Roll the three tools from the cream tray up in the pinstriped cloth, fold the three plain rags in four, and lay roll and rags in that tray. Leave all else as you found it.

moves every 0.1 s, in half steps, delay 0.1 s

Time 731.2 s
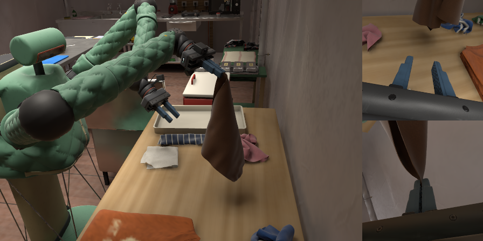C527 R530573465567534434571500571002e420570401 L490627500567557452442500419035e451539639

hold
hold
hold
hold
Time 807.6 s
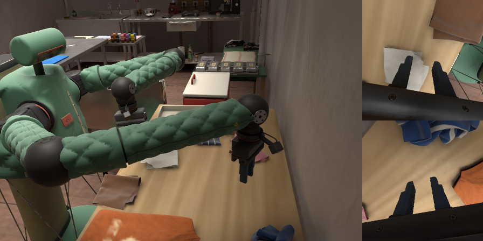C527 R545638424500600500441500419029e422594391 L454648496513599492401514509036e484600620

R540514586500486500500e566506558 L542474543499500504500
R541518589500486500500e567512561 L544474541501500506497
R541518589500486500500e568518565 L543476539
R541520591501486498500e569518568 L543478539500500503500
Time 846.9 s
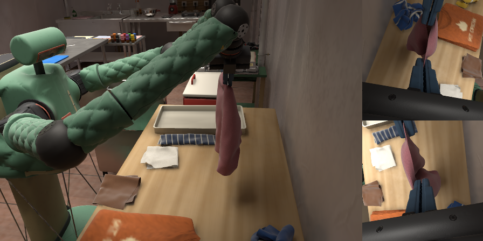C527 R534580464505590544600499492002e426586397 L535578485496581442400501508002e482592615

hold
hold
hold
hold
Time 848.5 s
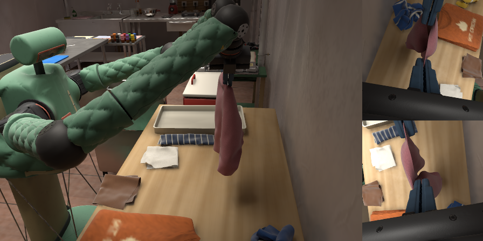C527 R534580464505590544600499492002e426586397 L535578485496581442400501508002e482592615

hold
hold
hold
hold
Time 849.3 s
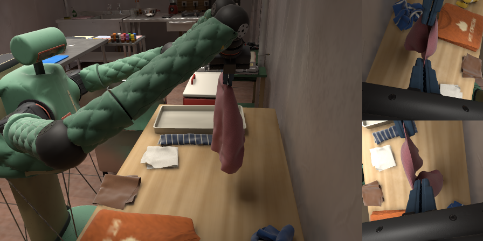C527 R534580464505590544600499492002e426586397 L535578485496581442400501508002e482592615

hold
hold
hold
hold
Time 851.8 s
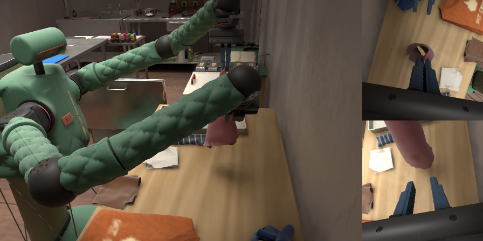C527 R537608450500575566600500499028e420609386 L535576485496594465400500509002e478579603

R508556484510494501503 L497494503508500499500
R510560485511492499500e513540506 L497494503508500499500
R510562485511492499500 L496494502508500499500
R509556489510494501500 L496494502508500499500
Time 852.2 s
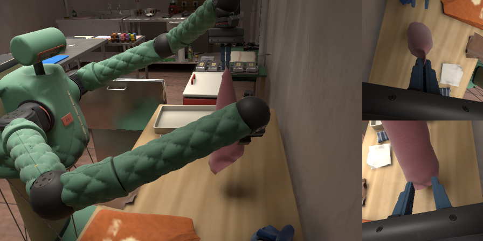C527 R540621445497569572600500505031e421616385 L535575485497596471400499509002e476576599

R508548494509496502500 L497496503507500498500
R505532497506496499500
R503520500503498500500 L496496505503500500500
R500504503
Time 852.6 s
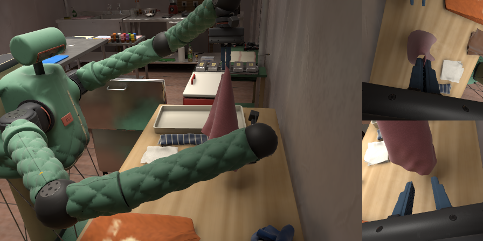C527 R542631443494565576600500508031e422622386 L535575485498597475400500509002e475575597

R497498503500500500500
hold
hold
hold
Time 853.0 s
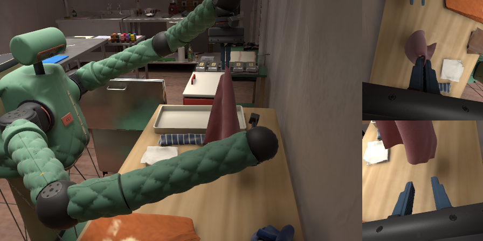C527 R542632443494565576600500508031e422622386 L535575485497597476400500509002e475575597

hold
hold
hold
hold
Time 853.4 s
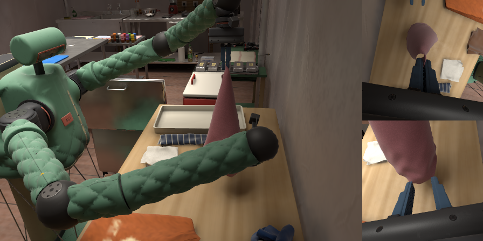C527 R542632443494565576600500508031e422622386 L535575485497597476400500509002e475575597

hold
hold
hold
hold
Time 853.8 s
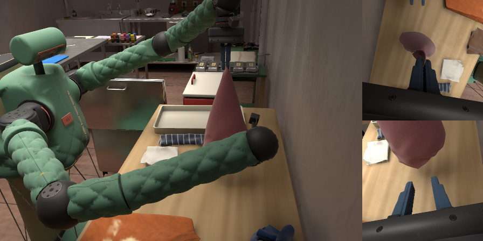C527 R542632443494565576600500508031e422622386 L535575485497597476400500509002e475575597

hold
hold
hold
hold
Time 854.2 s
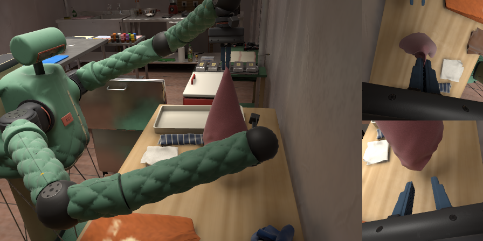C527 R542632443494565576600500508031e422622386 L535575485497597476400500509002e475575597

hold
hold
hold
hold
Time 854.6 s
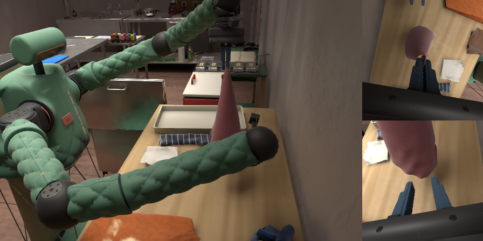C527 R542632443494565576600500508031e422622386 L535575485497597476400500509002e475575597

hold
hold
hold
hold
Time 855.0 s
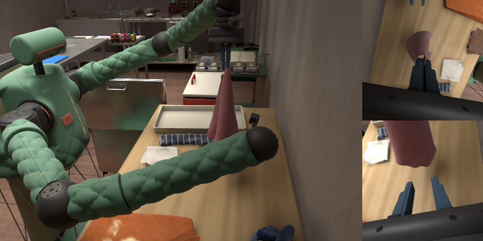C527 R542632443494565576600500508031e422622386 L535575485497597476400500509002e475575597

hold
hold
hold
hold
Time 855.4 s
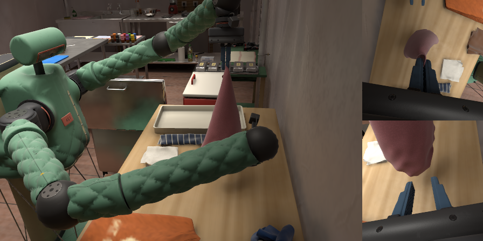C527 R542632443494565576600500508031e422622386 L535575485497597476400500509002e475575597

hold
hold
hold
hold
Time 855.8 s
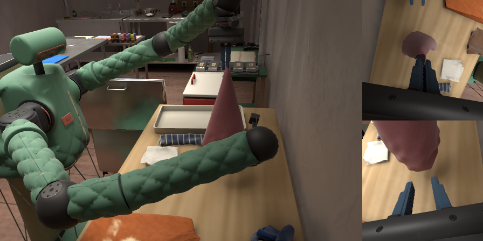C527 R542632443494565576600500508031e422622386 L535575485497597476400500509002e475575597

hold
hold
hold
hold
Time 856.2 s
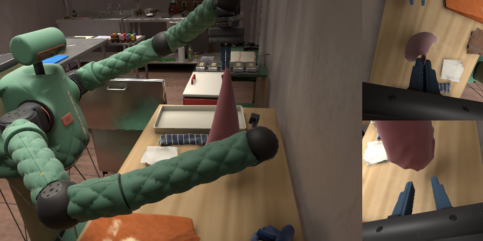C527 R542632443494565576600500508031e422622386 L535575485497597476400500509002e475575597

hold
hold
hold
hold
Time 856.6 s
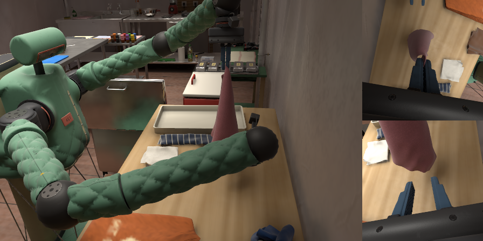C527 R542632443494565576600500508031e422622386 L535575485497597476400500509002e475575597

hold
hold
hold
hold
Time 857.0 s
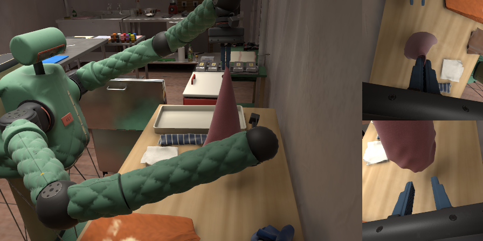C527 R542632443494565576600500508031e422622386 L535575485497597476400500509002e475575597

hold
hold
hold
hold
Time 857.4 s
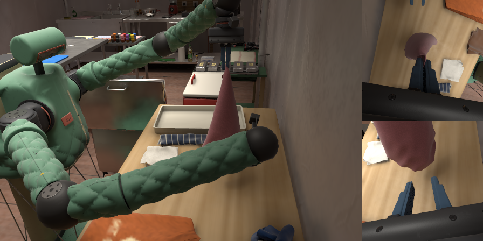C527 R542632443494565576600500508031e422622386 L535575485497597476400500509002e475575597

hold
hold
hold
hold
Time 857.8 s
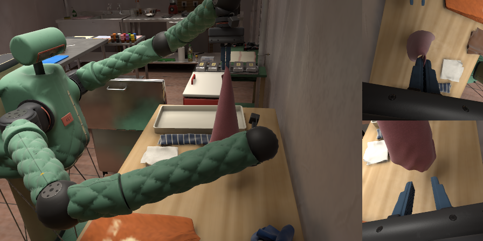C527 R542632443494565576600500508031e422622386 L535575485497597476400500509002e475575597

hold
hold
hold
hold
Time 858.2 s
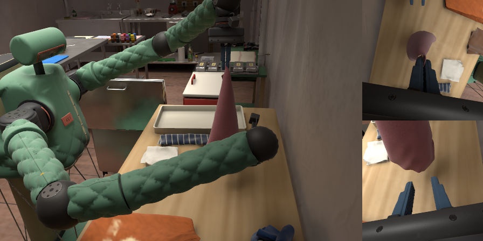C527 R542632443494565576600500508031e422622386 L535575485497597476400500509002e475575597

hold
hold
hold
hold
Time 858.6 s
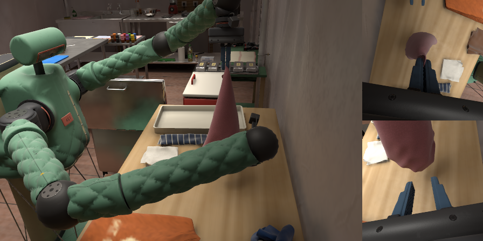C527 R542632443494565576600500508031e422622386 L535575485497597476400500509002e475575597

hold
hold
hold
hold
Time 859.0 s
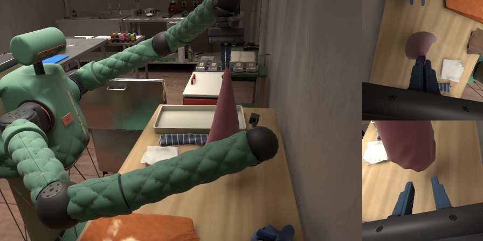C527 R542632443494565576600500508031e422622386 L535575485497597476400500509002e475575597

hold
hold
hold
hold
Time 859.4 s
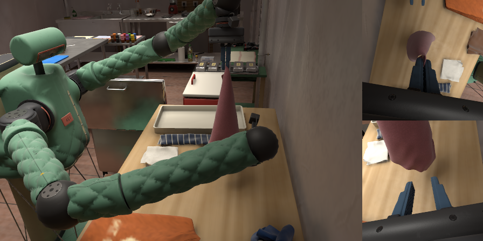C527 R542632443494565576600500508031e422622386 L535575485497597476400500509002e475575597

hold
hold
hold
hold
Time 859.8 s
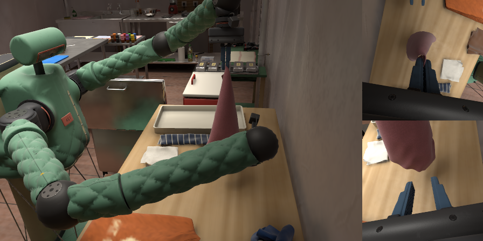C527 R542632443494565576600500508031e422622386 L535575485497597476400500509002e475575597

hold
hold
hold
hold
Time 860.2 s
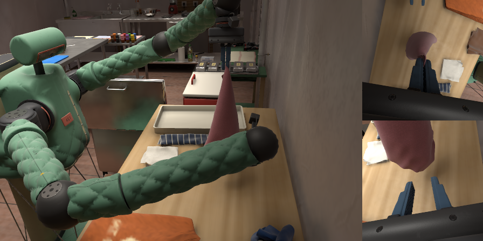C527 R542632443494565576600500508031e422622386 L535575485497597476400500509002e475575597

hold
hold
hold
L496496505
R499496504500498500500 L495496503498502499500
